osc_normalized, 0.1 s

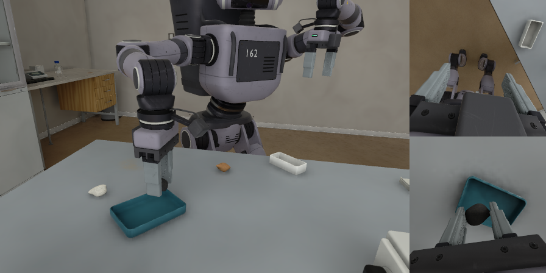R 463 -582 64, 0 1 -100, 63 -77 -1, 42. L 404 -3 252, 0 0 -100, 0 -100 0, 94. Camera 888 -777 332, -77 54 -34, 57 82 3

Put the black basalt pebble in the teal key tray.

[0.007, -0.045, -0.005, 0.001, 0.000, -0.042, 0.33, 0.000, 0.000, 0.000, 0.000, 0.000, 0.000, -1.00]
